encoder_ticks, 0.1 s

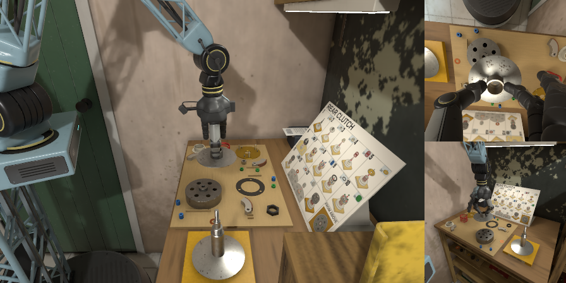R joints 40 25 27 119 -18 38 -71, 592 -160 178, 2 1 -100, 35 94 1, 34, tips 0 -30 175, 30 95 176, 0 27 177, -30 95 176. Torso joints 531. Camera 329 -831 570, 31 83 -46, 93 -37 -4
2502,2337,2360,3405,1849,2484,1245,34,0,-30,175,30,95,176,0,27,177,-30,95,176,531

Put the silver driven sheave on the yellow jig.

2555,2302,2350,3398,1880,2518,1283,19,0,-1,164,30,94,176,0,-13,159,-30,94,176,531
